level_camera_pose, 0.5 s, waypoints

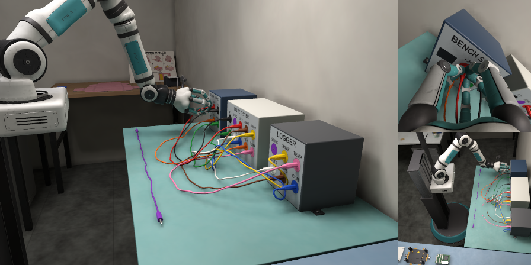R 35 276 1289, 92 29 25, 16 29 -94, 11, tips 0 -11 142, 11 -2 142, 6 10 143, -7 16 145, -14 -9 144. Base. Camera 393, 0 29 96, 100 1 0
R509569572592529525516529406011t500500500i500500500m500500500r500500500l500500500 B500500500

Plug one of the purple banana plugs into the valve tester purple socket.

R493564569586540532526520406031t500487504i511495505m508508504r493503501l492501502
